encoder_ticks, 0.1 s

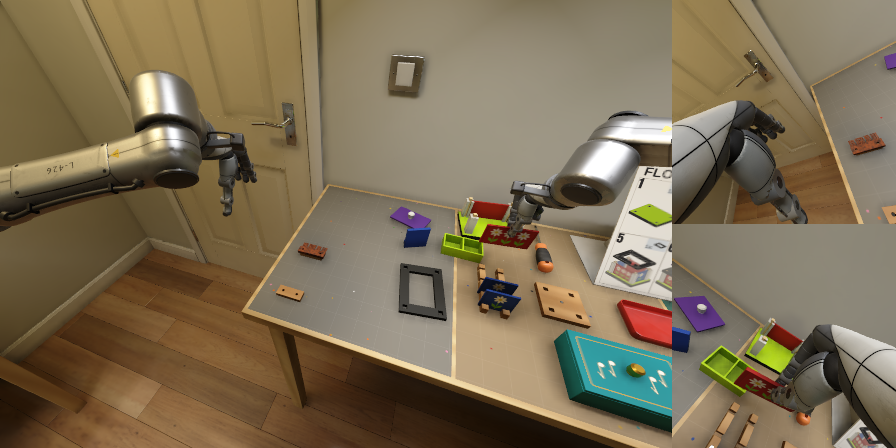R joints 99 82 -107 103 -110 50 -113, 631 -369 150, 1 0 -100, 97 -25 1, 0, tips 17 39 135, 18 55 136, 7 48 74, -11 45 66. L joints 62 69 -47 131 60 -88 72, 602 241 239, 0 0 -100, -100 0 0, 104, tips 9 10 133, 25 -112 135, 7 -113 135, -11 -113 131. Torso joints 659. Camera 138 6 566, 75 5 -66, 7 -100 0
3179,2983,831,3223,794,2616,766,0,17,39,135,18,55,136,7,48,74,-11,45,66,2757,2838,1512,3539,2730,1043,2863,104,9,10,133,25,-112,135,7,-113,135,-11,-113,131,659

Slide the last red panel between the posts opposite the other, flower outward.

3157,2946,844,3104,852,2570,655,0,18,47,133,19,52,134,7,48,75,-11,44,66,2757,2838,1512,3539,2730,1043,2863,104,9,10,133,25,-112,135,7,-113,135,-11,-113,131,659
